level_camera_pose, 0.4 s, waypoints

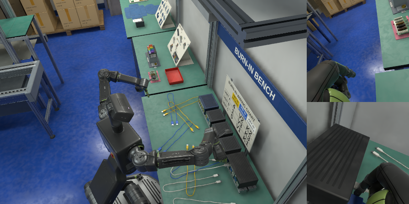R 361 1419 842, 32 95 1, 14 -4 -99, 6, tips 11 34 124, 15 64 126, 7 45 63, -10 43 56, -22 42 51. L -180 1296 1428, 14 99 10, 56 1 -83, 72, tips 15 12 123, 15 -106 124, 6 -43 75, -10 -40 66, -21 -39 59. Base. Camera 1498, -6 70 71, 100 8 0
R590855461532595501514496401006t500500500i500500500m500500500r500500500l500500500 L455824607514599510556501417072t500500500i500500500m500500500r500500500l500500500 B500500500

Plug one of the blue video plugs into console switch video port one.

R590854460530595502518496402012t499496499i500504499
